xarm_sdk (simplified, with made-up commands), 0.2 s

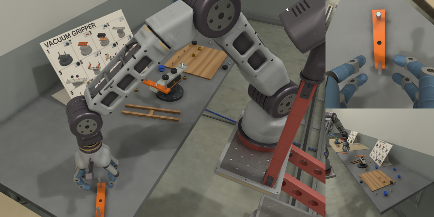R 668 462 54, 0 0 -100, 81 58 0, 47, tips 19 -31 147, 18 32 147, -18 31 147, -18 -31 147. Base. Camera 270 809 750, 36 -67 -65, -88 -47 0
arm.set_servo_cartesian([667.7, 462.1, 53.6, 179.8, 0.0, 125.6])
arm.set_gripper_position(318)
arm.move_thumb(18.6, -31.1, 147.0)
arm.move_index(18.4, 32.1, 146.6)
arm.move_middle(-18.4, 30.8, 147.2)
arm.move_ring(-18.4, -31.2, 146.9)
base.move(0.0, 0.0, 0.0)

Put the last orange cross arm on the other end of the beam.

arm.set_servo_cartesian([668.2, 461.3, 33.6, 179.7, 0.0, 125.5])
arm.set_gripper_position(258)
arm.move_thumb(18.6, -25.1, 147.0)
arm.move_index(18.4, 27.1, 146.6)
arm.move_middle(-18.4, 24.8, 147.2)
arm.move_ring(-18.4, -25.2, 146.9)
base.move(0.0, -0.2, 0.0)
